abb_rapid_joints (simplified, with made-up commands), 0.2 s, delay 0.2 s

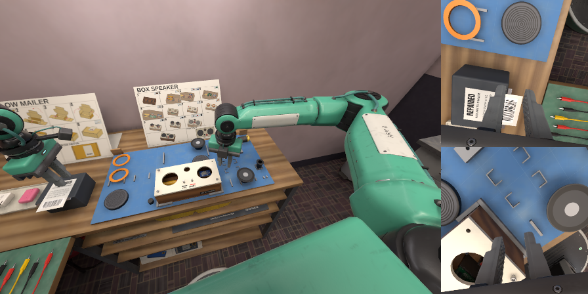R joints 91 44 -95 118 88 -86 106, 498 -165 106, 1 0 -100, -54 -84 0, 25. L joints 93 63 -85 110 -86 96 -48, 538 342 180, -1 0 -100, -100 8 1, 22. Torso joints 579. Base. Camera 133 -25 574, 68 -23 -70, -32 -95 0
T_ROB_R: MoveAbsJ [90.9,44.2,-94.8,117.9,88.2,-85.8,106.4], v10, fine, tool0;
T_ROB_R: g_MoveTo 24.7;
T_ROB_L: MoveAbsJ [92.7,62.9,-85.5,109.6,-86.2,96.4,-47.7], v10, fine, tool0;
T_ROB_L: g_MoveTo 21.8;
Set_torso [579.0];
Set_base [0.0,0.0,0.0];

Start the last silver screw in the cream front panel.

T_ROB_R: MoveAbsJ [89.5,47.3,-95.0,110.2,87.4,-85.1,50.5], v200, fine, tool0;
T_ROB_L: MoveAbsJ [92.8,62.9,-85.4,109.5,-86.1,96.5,-47.7], v10, fine, tool0;
